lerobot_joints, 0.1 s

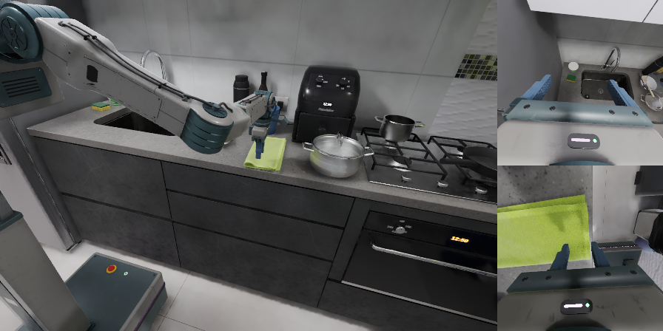R joints -1 65 85 65 -86 84, 445 -664 964, 0 0 -100, -100 -1 0, 42. L joints 34 137 125 118 -47 33, 426 390 1566, 82 0 -58, 0 -100 0, 110. Torso joints 874. Camera -368 -835 1411, 82 22 -52, 28 -96 3
{"right_j1.pos": -1.0, "right_j2.pos": 65.4, "right_j3.pos": 84.5, "right_j4.pos": 65.4, "right_j5.pos": -86.4, "right_j6.pos": 84.2, "right_grip.pos": 38, "left_j1.pos": 33.5, "left_j2.pos": 136.7, "left_j3.pos": 125.1, "left_j4.pos": 118.2, "left_j5.pos": -46.7, "left_j6.pos": 32.9, "left_grip.pos": 100, "t1.pos": 873.7}

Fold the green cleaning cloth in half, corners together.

{"right_j1.pos": -0.7, "right_j2.pos": 63.7, "right_j3.pos": 81.1, "right_j4.pos": 63.9, "right_j5.pos": -85.2, "right_j6.pos": 79.9, "right_grip.pos": 38, "left_j1.pos": 33.5, "left_j2.pos": 136.9, "left_j3.pos": 125.1, "left_j4.pos": 118.3, "left_j5.pos": -46.6, "left_j6.pos": 32.8, "left_grip.pos": 100, "t1.pos": 873.6}
